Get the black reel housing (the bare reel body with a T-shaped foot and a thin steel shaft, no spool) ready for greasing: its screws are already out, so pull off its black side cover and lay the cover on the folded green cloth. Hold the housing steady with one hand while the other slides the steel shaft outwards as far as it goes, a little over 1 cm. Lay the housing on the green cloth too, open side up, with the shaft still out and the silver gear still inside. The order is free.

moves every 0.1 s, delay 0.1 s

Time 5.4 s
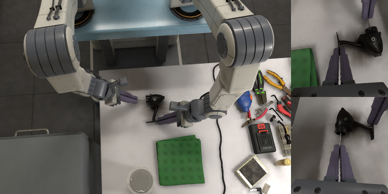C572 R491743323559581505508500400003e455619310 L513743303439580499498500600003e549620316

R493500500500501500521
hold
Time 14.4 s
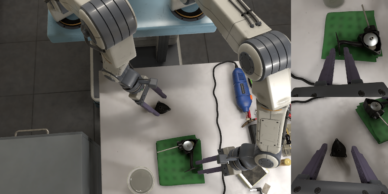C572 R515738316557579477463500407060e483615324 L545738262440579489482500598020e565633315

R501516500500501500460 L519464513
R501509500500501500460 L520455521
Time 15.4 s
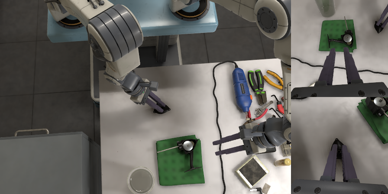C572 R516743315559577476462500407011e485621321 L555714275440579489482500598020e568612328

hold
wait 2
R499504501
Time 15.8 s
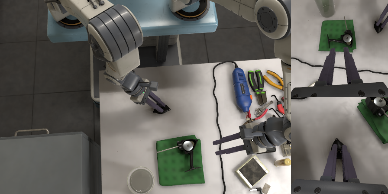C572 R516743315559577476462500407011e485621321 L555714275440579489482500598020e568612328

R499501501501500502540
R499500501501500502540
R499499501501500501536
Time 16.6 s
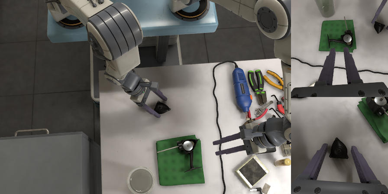C572 R516743316558578477462500407058e485620322 L555714275440579489482500598020e568612328

R500506500
R500507500
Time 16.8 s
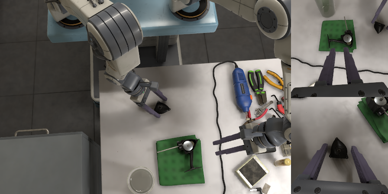C572 R516743316558578477462500407058e485620321 L555714275440579489482500598020e568612328

R499506500
hold
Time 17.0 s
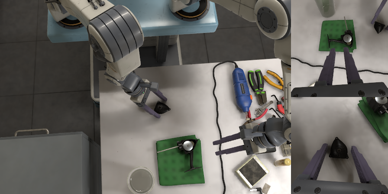C572 R516744316558578477462500407058e486622321 L555714275440579489482500598020e568612328

hold
R500502500
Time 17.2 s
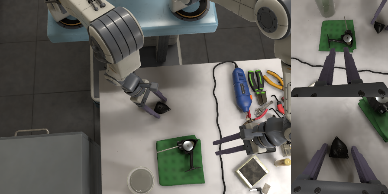C572 R516744316558578476462500407058e486622320 L555714275440579489482500598020e568612328

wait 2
R500502500500500501460
R500502500500500501460
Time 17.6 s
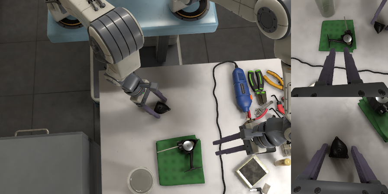C572 R516744316558578476462500407058e486622320 L555714275440579489482500598020e568612328

R500502500500500500460
R501502500500500500490
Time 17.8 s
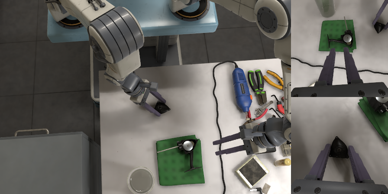C572 R515744316558578476462500407043e486622321 L555714275440579489482500598020e568612328

R500502500500500500490
R500502500500500500490
R500499500
R500494500
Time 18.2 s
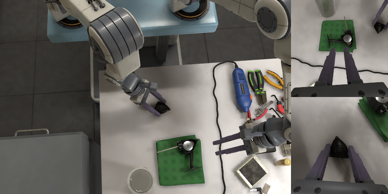C572 R515744316558578476462500407043e486622320 L555714275440579489482500598020e568612328

R501485498
R502474494
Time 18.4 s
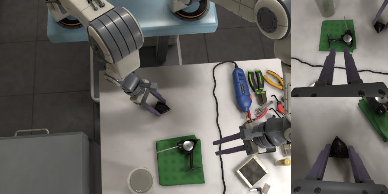C572 R515743316558578476462500407043e485622321 L555714275440579489482500598020e568612328

R501474493
R501482494
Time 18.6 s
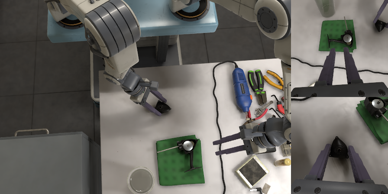C572 R516739315558578476462500407043e484618322 L555714275440579489482500598020e568612328

hold
R500497499
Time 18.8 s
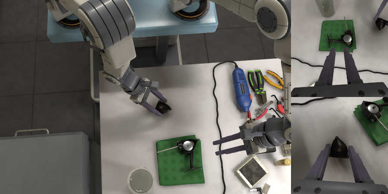C572 R516736314558578476462500407043e482614324 L555714275440579489482500598020e568612328

hold
hold
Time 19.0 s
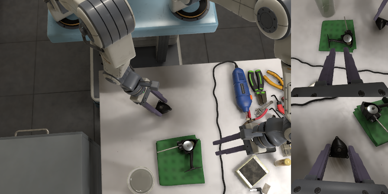C572 R516736313558578476462500407043e482613325 L555714275440579489482500598020e568612328

R500490498500501500500
R501479494500503500500
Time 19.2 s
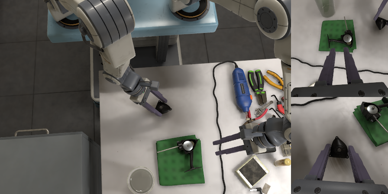C572 R516736313558578476462500407043e482613325 L555714275440579489482500598020e568612328

R503470482500506500500
R505468469500508500500
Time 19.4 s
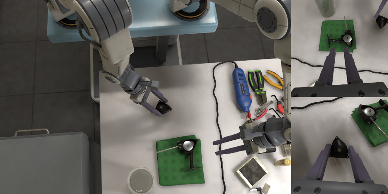C572 R516732312558578475461500408043e480610326 L555714275440579489482500598020e568612328

R508474453500511500500
R509483443500512501500
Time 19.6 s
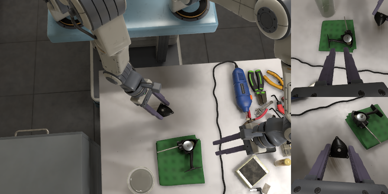C572 R517727307556578473456500410043e478605330 L555714275440579489482500598020e568612328

R510493436500513501500
R510500434500513500500
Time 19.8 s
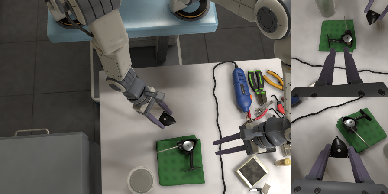C572 R519724297554578469450500413043e476603331 L555714275440579489482500598020e568612328

R510508434500513500500
R509514436499513500500
